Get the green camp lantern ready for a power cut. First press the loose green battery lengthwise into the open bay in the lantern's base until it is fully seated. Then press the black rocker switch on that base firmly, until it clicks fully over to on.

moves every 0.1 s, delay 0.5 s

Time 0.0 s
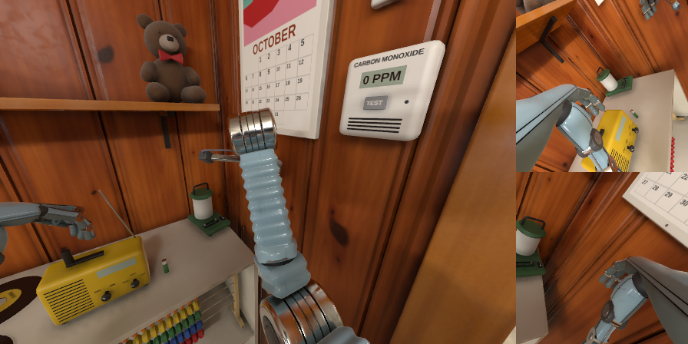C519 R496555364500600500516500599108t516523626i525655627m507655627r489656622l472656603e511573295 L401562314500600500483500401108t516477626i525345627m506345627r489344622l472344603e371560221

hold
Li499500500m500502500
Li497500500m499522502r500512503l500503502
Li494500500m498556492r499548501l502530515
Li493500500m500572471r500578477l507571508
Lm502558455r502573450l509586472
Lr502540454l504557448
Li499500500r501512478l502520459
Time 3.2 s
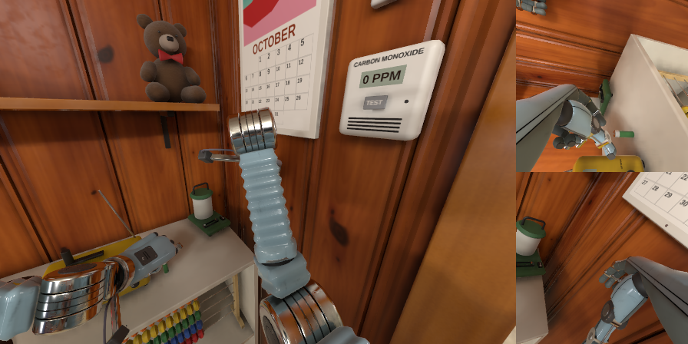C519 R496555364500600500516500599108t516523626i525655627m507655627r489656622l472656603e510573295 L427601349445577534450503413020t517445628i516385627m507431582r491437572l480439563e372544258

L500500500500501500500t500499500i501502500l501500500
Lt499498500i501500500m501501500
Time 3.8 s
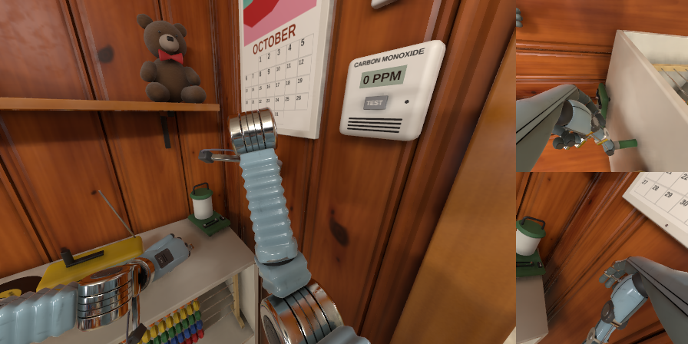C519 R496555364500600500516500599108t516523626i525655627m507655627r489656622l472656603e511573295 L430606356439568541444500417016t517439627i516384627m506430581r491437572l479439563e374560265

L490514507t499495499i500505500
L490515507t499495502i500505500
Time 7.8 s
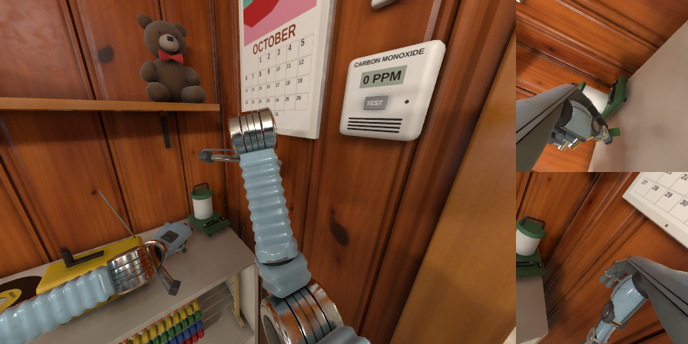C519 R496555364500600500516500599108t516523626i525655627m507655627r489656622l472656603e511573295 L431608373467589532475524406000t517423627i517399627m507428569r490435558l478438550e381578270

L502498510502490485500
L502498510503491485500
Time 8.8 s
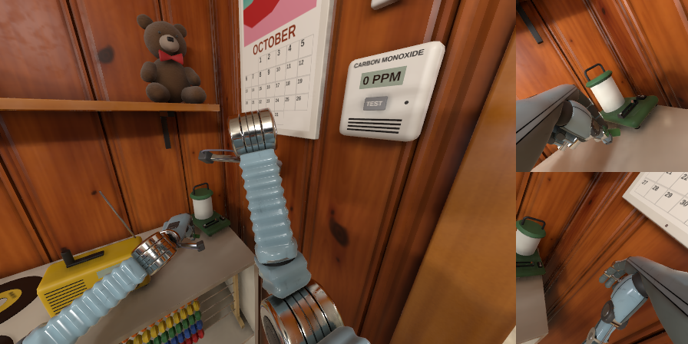C519 R496555364500600500516500599108t516523626i525655627m507655627r489656622l472656603e511573295 L436606386512593534527530409000t517423627i517399627m507428569r490435558l478438550e396598276

L503499513502490485500e520508510
L505500520502490485500
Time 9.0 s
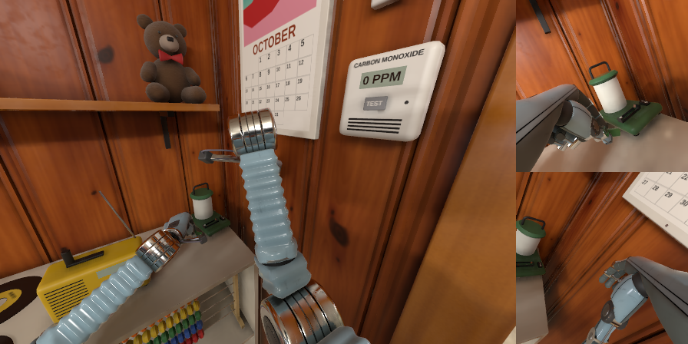C519 R496555364500600500516500599108t516523626i525655627m507655627r489656622l472656603e511573295 L437606389522590537540527412000t517423627i517399627m507428569r490435558l478438550e402602278

L506500528502491485500
L507500532503491485500
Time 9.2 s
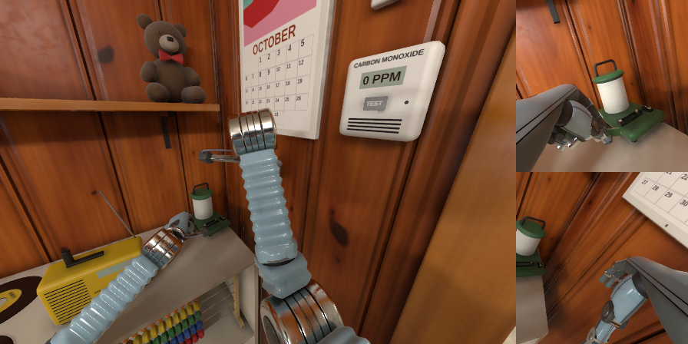C519 R496555364500600500516500599108t516523626i525655627m507655627r489656622l472656603e511573295 L437606391530587540549523416000t517423627i517399627m507428569r490435558l478438550e406604280

L508500533503491486500
L506500527502493489500
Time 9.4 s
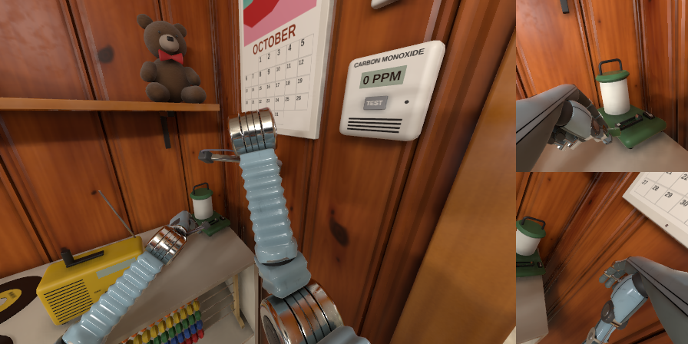C519 R496555364500600500516500599108t516523626i525655627m507655627r489656622l472656603e511573295 L438605393535583543555519419000t517423627i517399627m507428569r490435558l478438550e408605281

L504500518501495493500
L502500509501497496500
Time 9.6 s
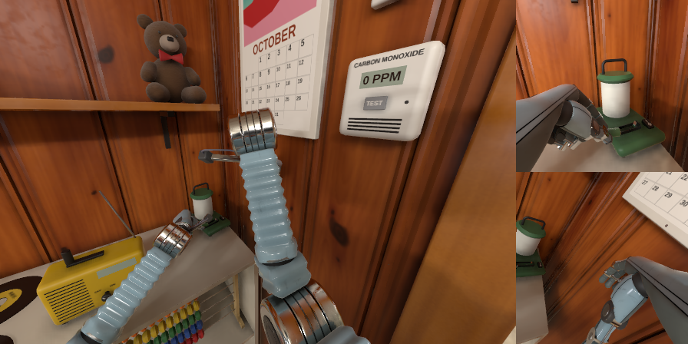C519 R496555364500600500516500599108t516523626i525655627m507655627r489656622l472656603e511573295 L440605401543577548564511424000t517423627i517399627m507428569r490435558l478438550e416607286

L501498503
hold
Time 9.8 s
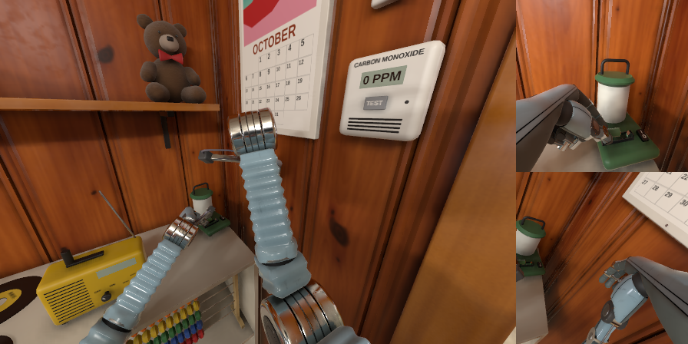C519 R496555364500600500516500599108t516523626i525655627m507655627r489656622l472656603e511573295 L441605406547572551569506428000t517423627i517399627m507428569r490435558l478438550e420606289

hold
hold
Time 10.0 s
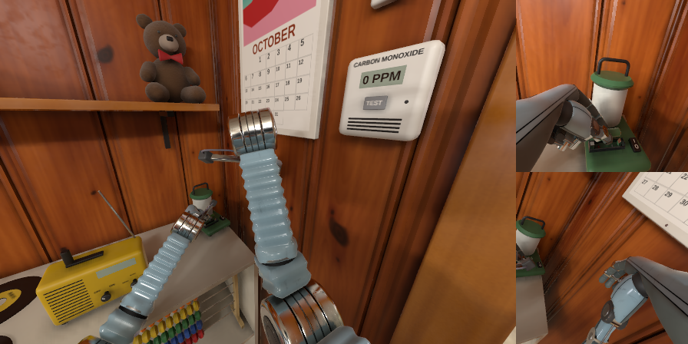C519 R496555364500600500516500599108t516523626i525655627m507655627r489656622l472656603e511573295 L443605413550567554573500432000t517423627i517399627m507428569r490435558l478438550e427605294

hold
L501506500
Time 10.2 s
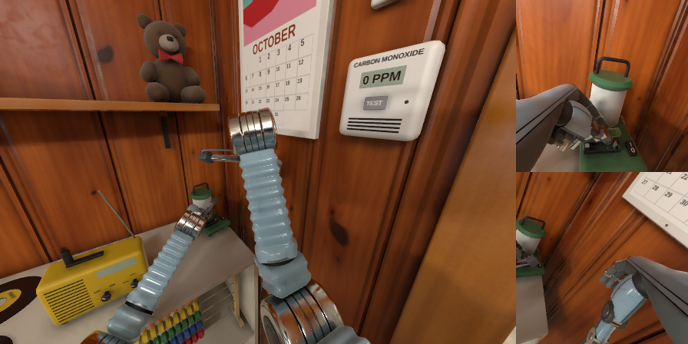C519 R496555364500600500516500599108t516523626i525655627m507655627r489656622l472656603e511573295 L443605414551566555574500432000t517423627i517399627m507428569r490435558l478438550e428605295

L502512501500501500500t501493497i501507498
L502512501t501494498i501506499
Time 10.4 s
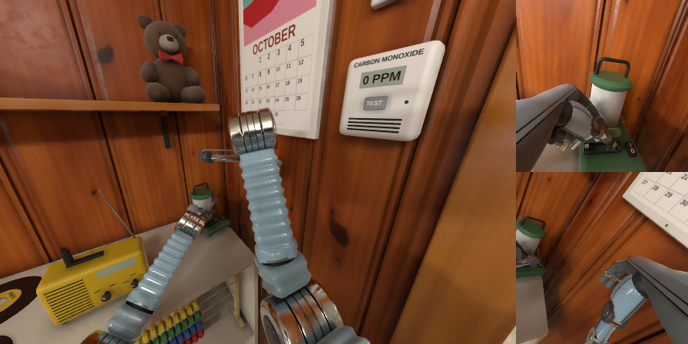C519 R496555364500600500516500599108t516523626i525655627m507655627r489656622l472656603e511573295 L443605414551566555574500432000t517423627i517399627m507428569r490435558l478438550e428604295

L501508500i501505499
L500506499t500495498
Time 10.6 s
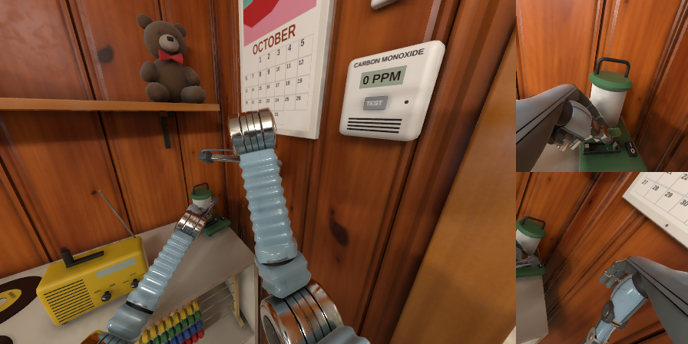C519 R496555364500600500516500599108t516523626i525655627m507655627r489656622l472656603e511573295 L443605414551566555574500432000t517423627i517399627m507428569r490435558l478438550e428605295

L499504498
L498502498i501504499e495500498
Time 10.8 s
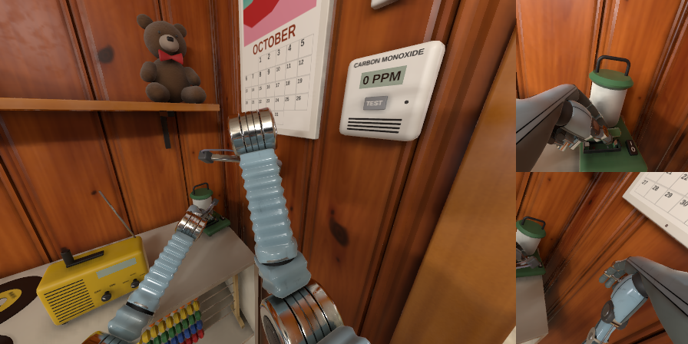C519 R496555364500600500516500599108t516523626i525655627m507655627r489656622l472656603e511573295 L443607414551566555574500432000t518423627i517399627m507428569r490435558l478438550e428605295

L497501497m500502498
Lt500495499
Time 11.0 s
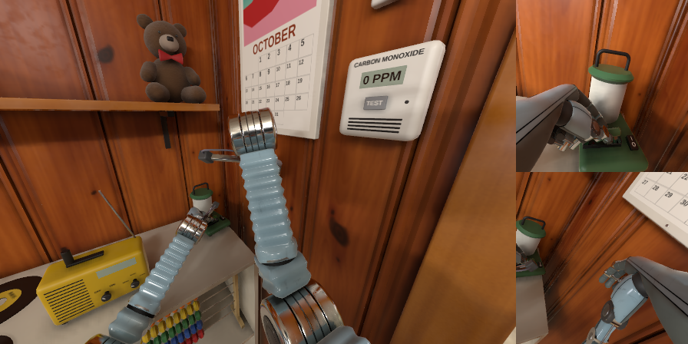C519 R496555364500600500516500599108t516523626i525655627m507655627r489656622l472656603e511573295 L444610414551566555573500432000t518423627i517399627m507429569r490435558l478438550e428606294

L500500499t500496499i500505499
hold
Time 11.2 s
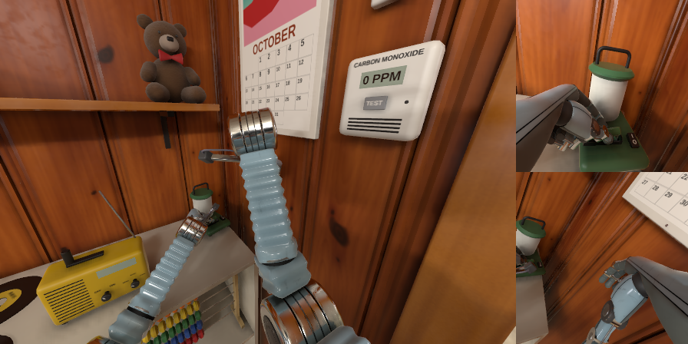C519 R496555364500600500516500599108t516523626i525655627m507655627r489656622l472656603e511573295 L444611414551566555573500432000t518423626i517398627m507429569r490435558l478438550e428606293

Lm501502498
Lt500497499i501503499m500501499
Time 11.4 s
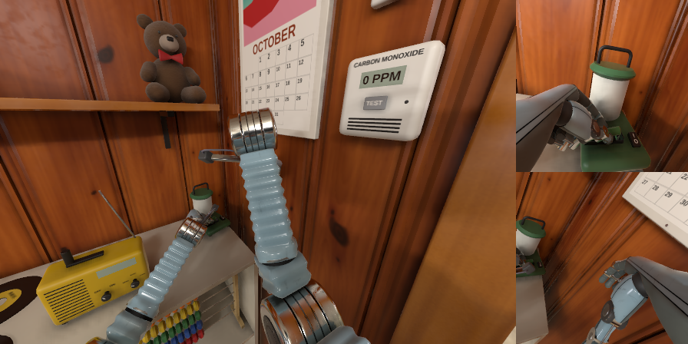C519 R496555364500600500516500599108t516523626i525655627m507655627r489656622l472656603e511573295 L443611413551566555573500432000t518423626i517398627m507429568r490435558l478438550e428606293

Lt500499500i500501500
Lt500501500i500499500m499500500
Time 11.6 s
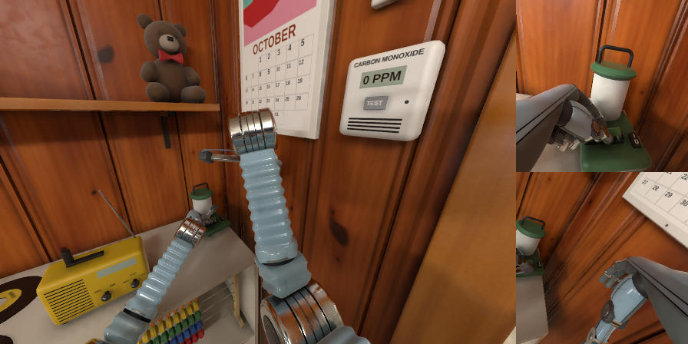C519 R496555364500600500516500599108t516523626i525655627m507655627r489656622l472656603e511573295 L443611413551566555573500432000t518423627i517398627m507430568r490435558l478438550e427606293

Lt500501499i499497500m500500499
Lm501500500
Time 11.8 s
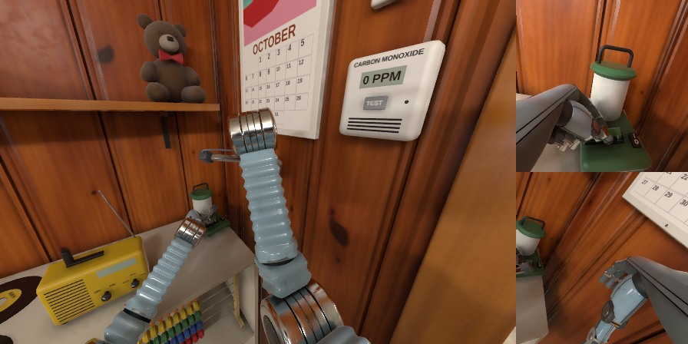C519 R496555364500600500516500599108t516523626i525655627m507655627r489656622l472656603e511573295 L443611413551566555573500432000t518423627i517398627m507430568r490435558l478438550e427606293

hold
Lt500501499
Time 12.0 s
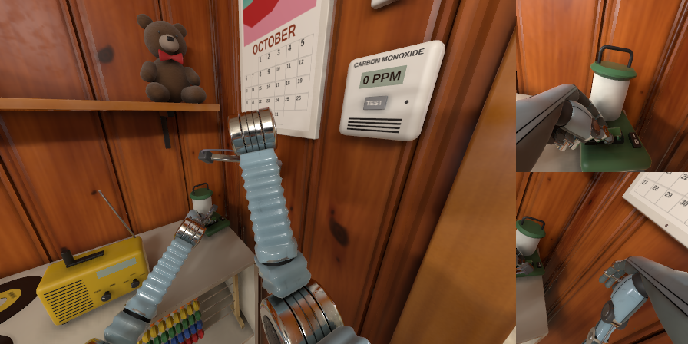C519 R496555364500600500516500599108t516523626i525655627m507655627r489656622l472656603e511573295 L443611413551566555573500432000t519423627i517398627m507430568r490435558l478438550e427606293

Lt499504501
Lt500502500r501500500l499500500
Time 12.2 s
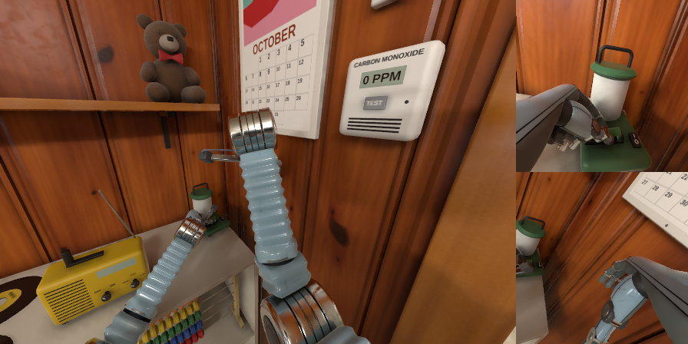C519 R496555364500600500516500599108t516523626i525655627m507655627r489656622l472656603e511573295 L443611413551566555573500432000t519424627i516396628m506430568r490435558l478438550e427606293

Lt498505502i500497500m500501505r501502504l500501504
Lt499498501m500502509r501501504
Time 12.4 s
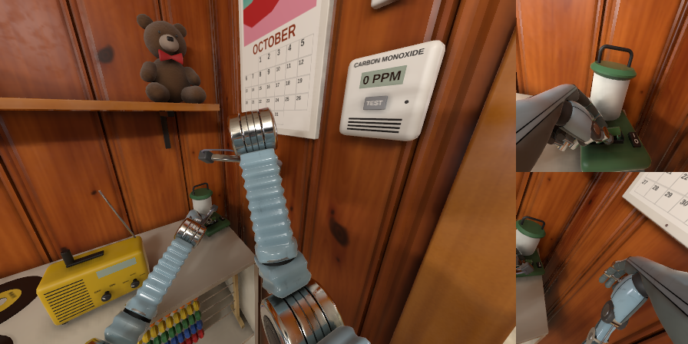C519 R496555364500600500516500599108t516523626i525655627m507655627r489656622l472656603e511573295 L443611413551566555573500432000t519424626i516395627m507430568r490435558l478438550e427606293

Lt499498501m500501510r500501509l501501508
Lt499499501m500502506r500500506l501500503
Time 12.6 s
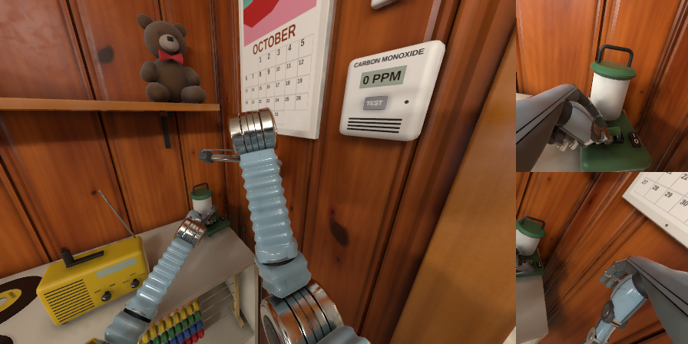C519 R496555364500600500516500599108t516523626i525655627m507655627r489656622l472656603e511573295 L443611413551566555573500432000t519426626i516395627m507430568r490435558l478438550e427606293

Lt499502501m500501505l502502505
Lm500501505r500500503l501501504
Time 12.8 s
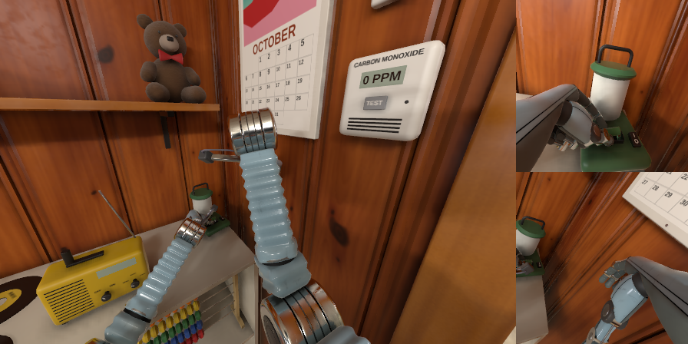C519 R496555364500600500516500599108t516523626i525655627m507655627r489656622l472656603e511573295 L443611413551566555573500432000t518427626i516395627m507430568r491435558l477438551e427606293

L501497499t499499499m500501505r499500503l502501504
L502493499499500501500r499500503l501499502
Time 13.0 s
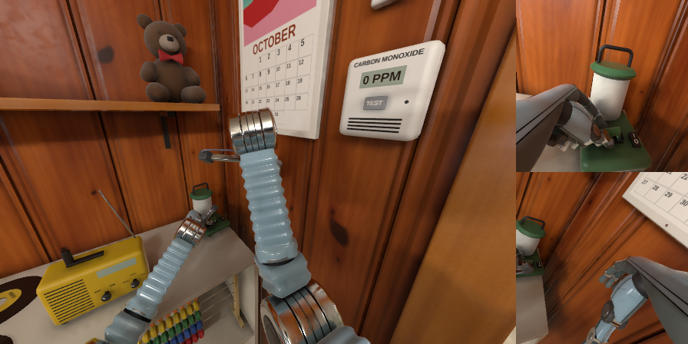C519 R496555364500600500516500599108t516523626i525655627m507655627r489656622l472656603e511573295 L443611413551566555573500432000t517428628i516392627m507431574r491436561l478439554e427606293

L503487499496501503500t499498499r499500503l501499501
L504483499493502506500r500500502
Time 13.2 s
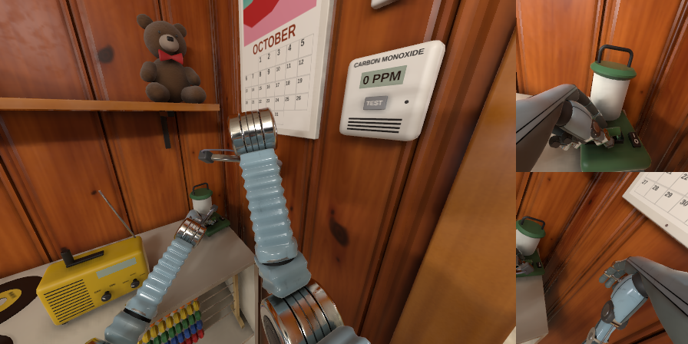C519 R496555364500600500516500599108t516523626i525655627m507655627r489656622l472656603e511573295 L443611413551566555573500432002t517429629i516392627m507430576r491437566l478439558e427606293

L504485499491503509500
L504491498488503510500t498498500
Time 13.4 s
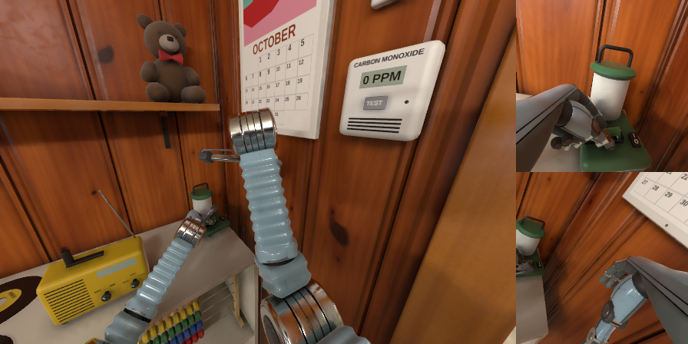C519 R496555364500600500516500599108t516523626i525655627m507655627r489656622l472656603e511573295 L443611413551566555573500432005t517432629i516392627m507429577r491437569l479440561e427606293

L503495497488503509500
L502495498491502508500
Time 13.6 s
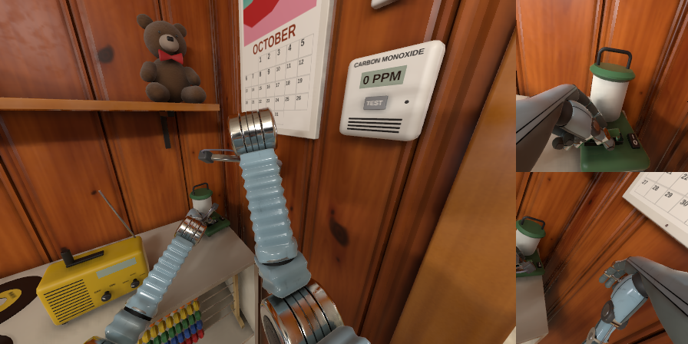C519 R496555364500600500516500599108t516523626i525655627m507655627r489656622l472656603e511573295 L443609413550569553573500431005t518432629i516391627m507429578r490437570l479440562e427605294

L501497499495501505500m500501501
hold
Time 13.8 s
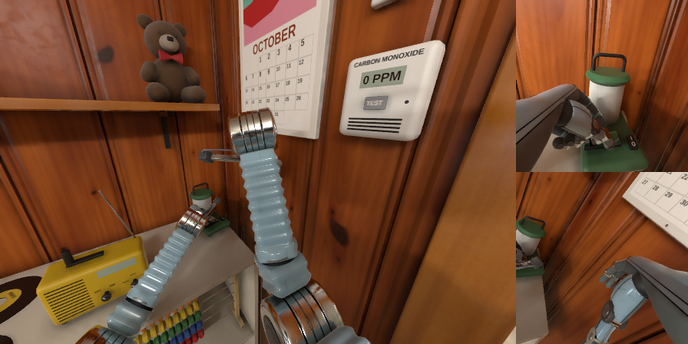C519 R496555364500600500516500599108t516523626i525655627m507655627r489656622l472656603e511573295 L444606412547573549572500430005t518432629i516391627m507429578r490437571l479440562e427603296

hold
hold
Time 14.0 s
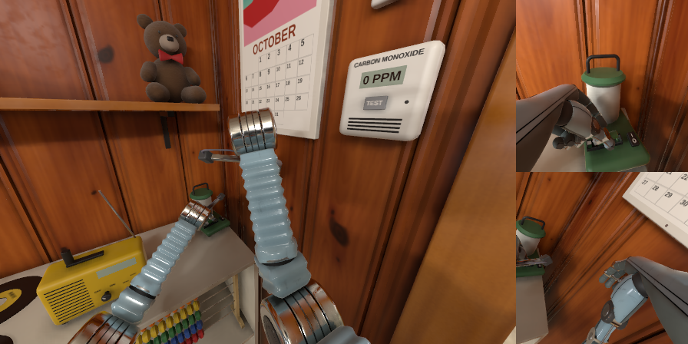C519 R496555364500600500516500599108t516523626i525655627m507655627r489656622l472656603e511573295 L445605412543581541570499429005t518431629i516391627m507429579r491437571l479440562e427599299

hold
hold
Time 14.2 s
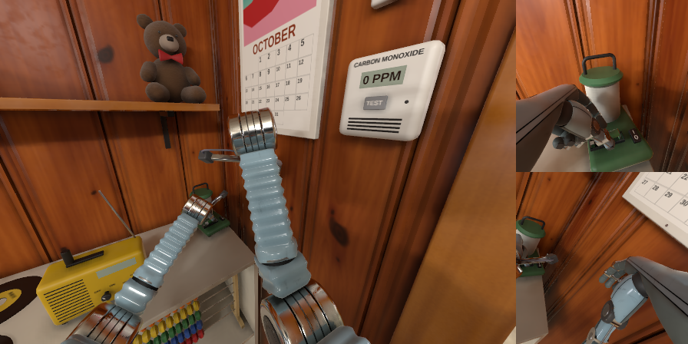C519 R496555364500600500516500599108t516523626i525655627m507655627r489656622l472656603e511573295 L445604411539585535569498428004t518431629i516391627m507429579r491437571l479440562e427596302

hold
hold
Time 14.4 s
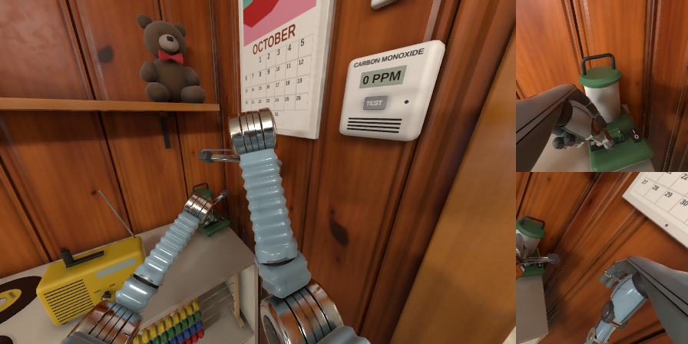C519 R496555364500600500516500599108t516523626i525655627m507655627r489656622l472656603e511573295 L445604411538586535569498428004t517431629i516391627m506429579r491437571l479440562e427596303

hold
hold
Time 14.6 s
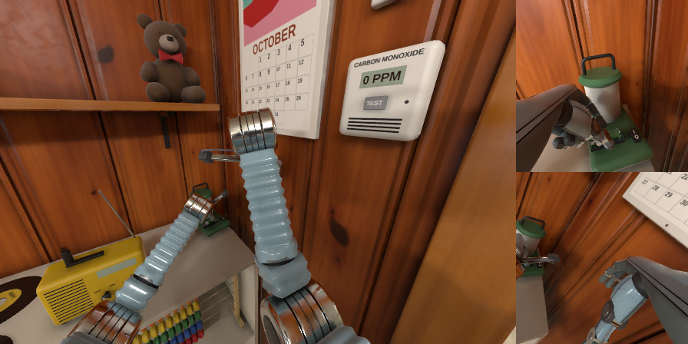C519 R496555364500600500516500599108t516523626i525655627m507655627r489656622l472656603e511573295 L445604411538586535569498428004t517431629i516391627m506429579r491437571l479440562e427596303

hold
hold
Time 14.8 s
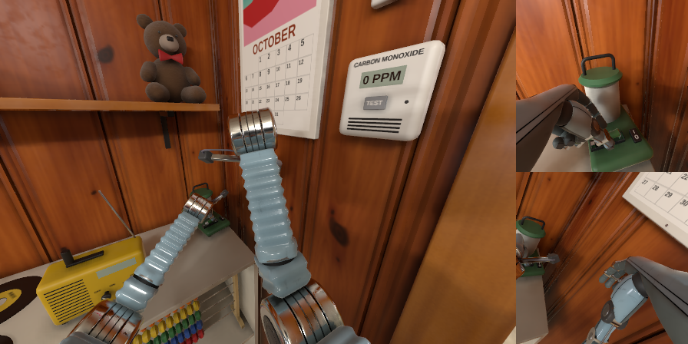C519 R496555364500600500516500599108t516523626i525655627m507655627r489656622l472656603e511573295 L445604411538586535569498428004t517431629i516391627m506429579r491437571l479440562e427596303

hold
hold
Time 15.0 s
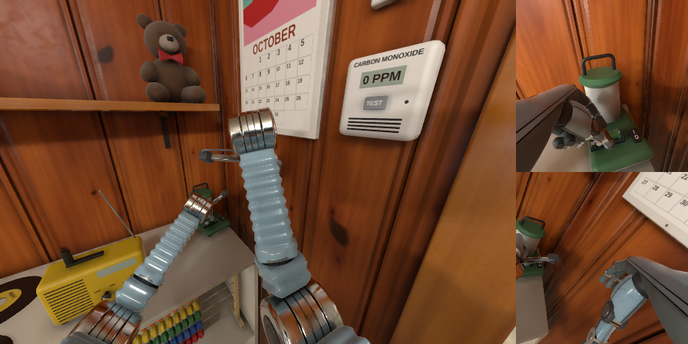C519 R496555364500600500516500599108t516523626i525655627m507655627r489656622l472656603e511573295 L445604411538586535569498428004t517431629i516391627m506429579r491437571l479440562e427596302

hold
hold
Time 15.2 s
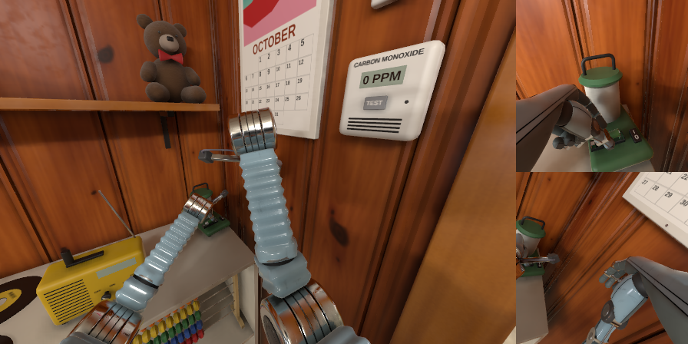C519 R496555364500600500516500599108t516523626i525655627m507655627r489656622l472656603e511573295 L445604411538586535569498428004t517431629i516391627m506429579r491437571l479440562e427596303

hold
hold
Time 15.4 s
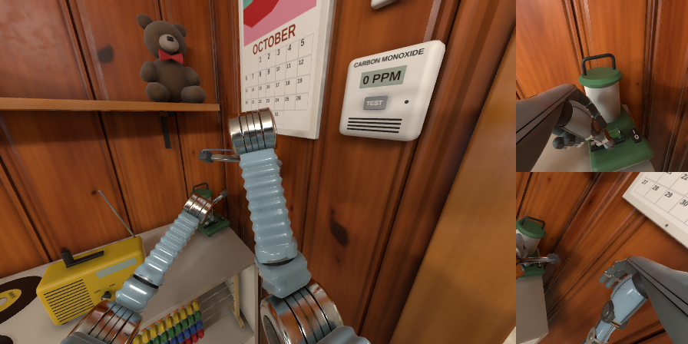C519 R496555364500600500516500599108t516523626i525655627m507655627r489656622l472656603e511573295 L445604411538586535569498428004t517431629i516391627m506429579r491437571l479440562e427596303

hold
hold
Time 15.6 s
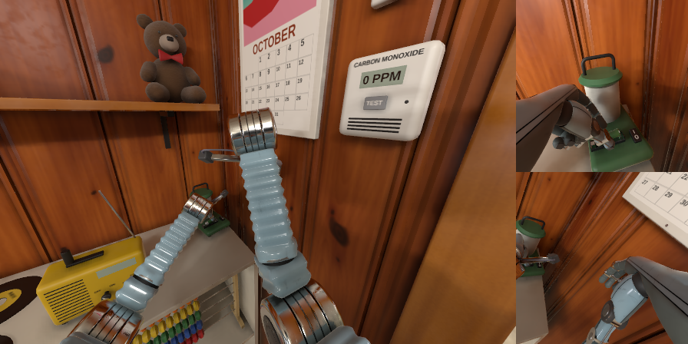C519 R496555364500600500516500599108t516523626i525655627m507655627r489656622l472656603e511573295 L445604411538586535569498428004t517431629i516391627m506429579r491437571l479440562e427596302

hold
hold
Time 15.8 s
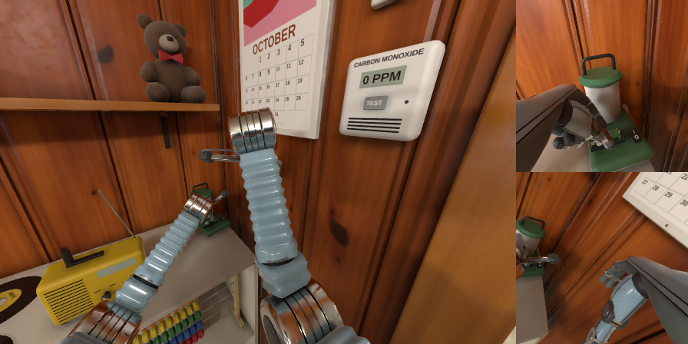C519 R496555364500600500516500599108t516523626i525655627m507655627r489656622l472656603e511573295 L445604411538586535569498428004t517431629i516391627m506429579r491437571l479440562e427596302

hold
hold
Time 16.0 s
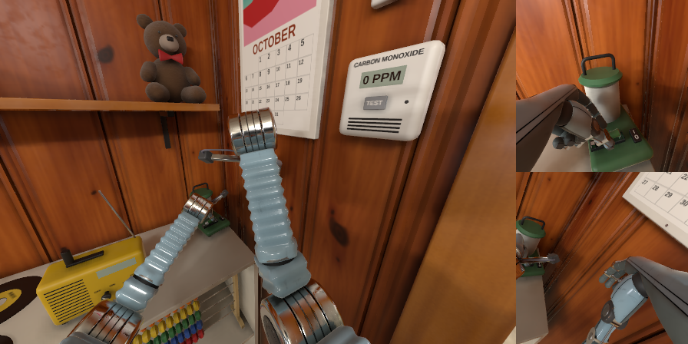C519 R496555364500600500516500599108t516523626i525655627m507655627r489656622l472656603e511573295 L445604411538586535569498428004t517431629i516391627m506429579r491437571l479440562e427596302

hold
hold
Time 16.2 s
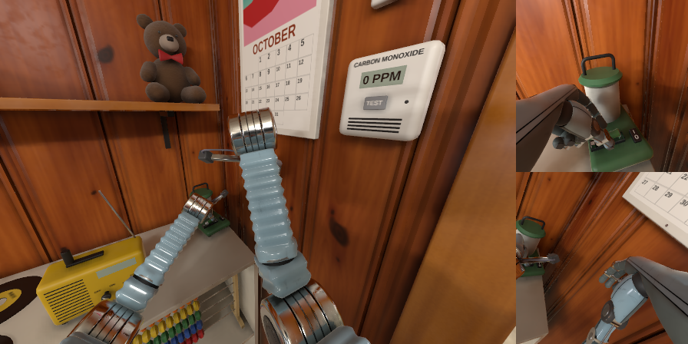C519 R496555364500600500516500599108t516523626i525655627m507655627r489656622l472656603e511573295 L445604411538586535569498428004t517431629i516391627m506429579r491437571l479440562e427596302

hold
hold
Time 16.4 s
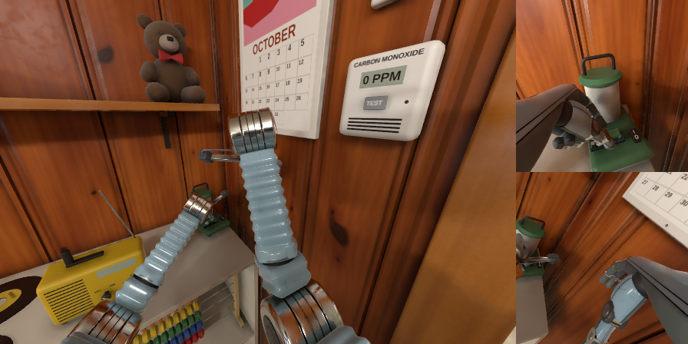C519 R496555364500600500516500599108t516523626i525655627m507655627r489656622l472656603e511573295 L445604411538586535569498428004t517431629i516391627m506429579r491437571l479440562e427596302

hold
hold
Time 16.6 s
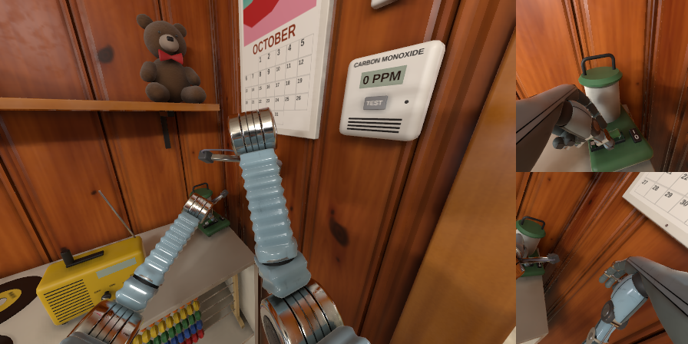C519 R496555364500600500516500599108t516523626i525655627m507655627r489656622l472656603e511573295 L445604411538586535569498428004t517431629i516391627m506429579r491437571l479440562e427596302

L506501502
L512503505
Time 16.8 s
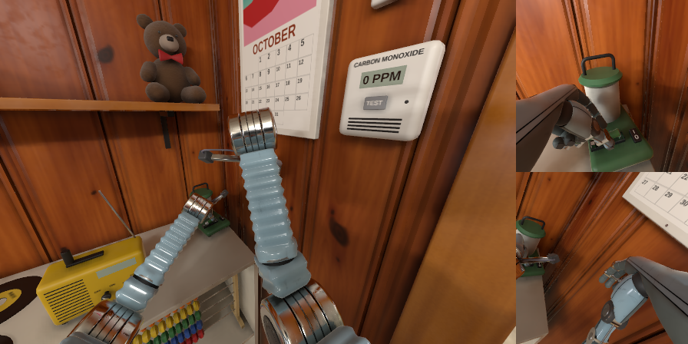C519 R496555364500600500516500599108t516523626i525655627m507655627r489656622l472656603e511573295 L445604411538586535569498428004t517431629i516391627m506429579r491437571l479440562e427596302

L512505505501501499500
L507505503
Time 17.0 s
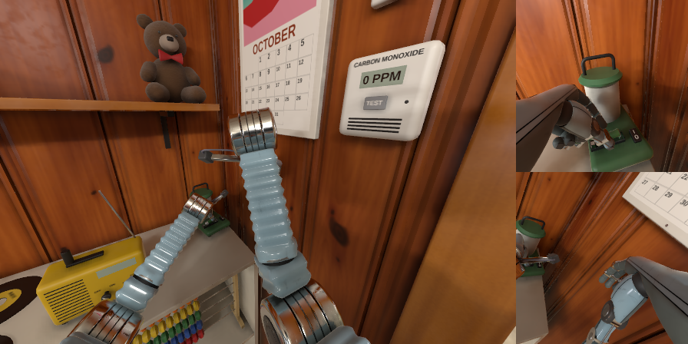C519 R496555364500600500516500599108t516523626i525655627m507655627r489656622l472656603e511573295 L445604411538586535569498428004t517431629i516391627m506429579r491437571l479440562e427596302

L502507501500500500500
L500508499
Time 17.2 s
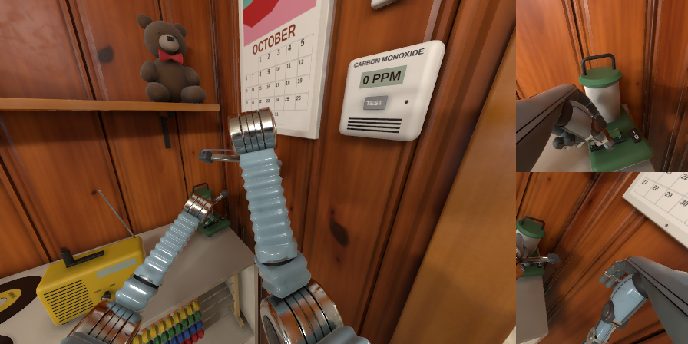C519 R496555364500600500516500599108t516523626i525655627m507655627r489656622l472656603e511573295 L445604411538586535569498428004t517431629i516391627m506429579r491437571l479440562e427596303

L499512498
L499516499
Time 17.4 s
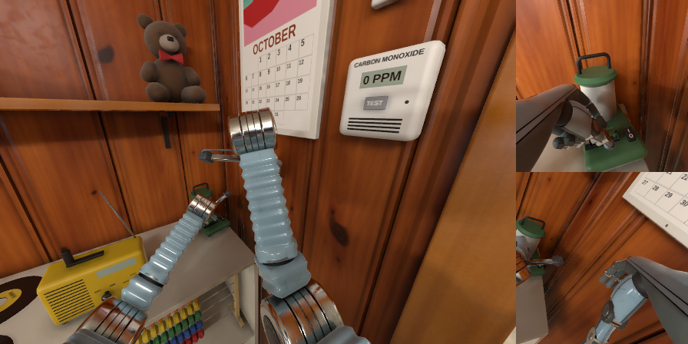C519 R496555364500600500516500599108t516523626i525655627m507655627r489656622l472656603e511573295 L448606413539585535569498428004t517431629i516391627m506429579r491437571l479440562e430596303

L499517500
L500516500i499497502
